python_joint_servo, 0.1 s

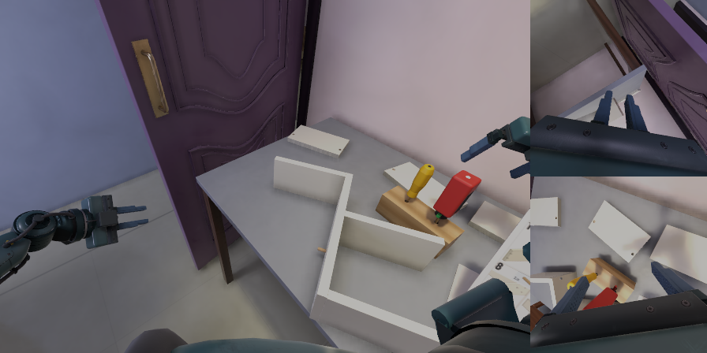R joints 92 106 -93 81 -81 69 10, 322 -681 218, 38 -1 -93, -56 -80 -22, 110. L joints 53 35 -69 66 -63 38 64, 606 114 75, 37 -76 -54, 78 -7 63, 23. Torso joints 404. Base. Head -22 42. Camera 107 -31 578, 69 -28 -67, -37 -93 0
right.servo_j([1.609, 1.858, -1.621, 1.412, -1.410, 1.204, 0.172])
right.gripper.move(0.110)
left.servo_j([0.927, 0.613, -1.202, 1.148, -1.105, 0.663, 1.114])
left.gripper.move(0.023)
torso.move(0.404)
base.move(0.000, 0.000, 0.000)
head.move(-0.382, 0.733)

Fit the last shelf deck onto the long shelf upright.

right.servo_j([1.572, 1.859, -1.636, 1.374, -1.548, 1.185, 0.442])
left.servo_j([0.929, 0.614, -1.203, 1.149, -1.106, 0.663, 1.116])
